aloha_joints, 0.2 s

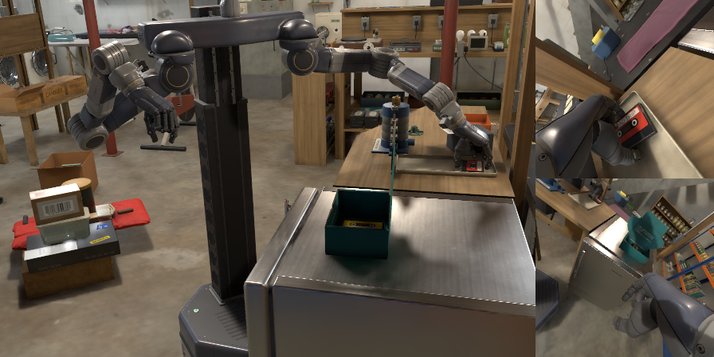R joints 96 65 -48 120 105 -105 -22, 298 -319 1056, -1 0 -100, 71 71 -1, 19, tips 15 23 125, 15 70 125, 6 44 74, -10 40 66, -21 40 59. L joints 75 81 -101 74 49 -59 56, 505 568 868, -9 10 -99, -72 -70 0, 46, tips 15 -5 124, 15 -88 125, 6 -43 74, -10 -40 66, -22 -39 60. Torso joints 561. Base. Camera 1619 -640 1438, -85 39 -36, 44 90 -5
[1.311, 1.419, -1.759, 1.296, 0.847, -1.026, 0.982, 0.48, 0.015, -0.005, 0.124, 0.015, -0.088, 0.125, 0.006, -0.043, 0.074, -0.010, -0.040, 0.066, -0.022, -0.039, 0.060, 1.676, 1.127, -0.835, 2.103, 1.826, -1.834, -0.378, 0.20, 0.015, 0.023, 0.125, 0.015, 0.070, 0.125, 0.006, 0.044, 0.074, -0.010, 0.040, 0.066, -0.021, 0.040, 0.059, 0.561, 0.000, 0.000, 0.000]

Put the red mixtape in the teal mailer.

[1.309, 1.417, -1.766, 1.293, 0.845, -1.020, 0.986, 0.47, 0.015, -0.005, 0.124, 0.015, -0.088, 0.125, 0.006, -0.043, 0.073, -0.010, -0.040, 0.065, -0.021, -0.039, 0.060, 1.677, 1.122, -0.839, 2.105, 1.821, -1.833, -0.381, 0.19, 0.015, 0.023, 0.125, 0.015, 0.070, 0.125, 0.006, 0.044, 0.075, -0.010, 0.040, 0.065, -0.021, 0.040, 0.059, 0.563, 0.000, 0.000, 0.000]
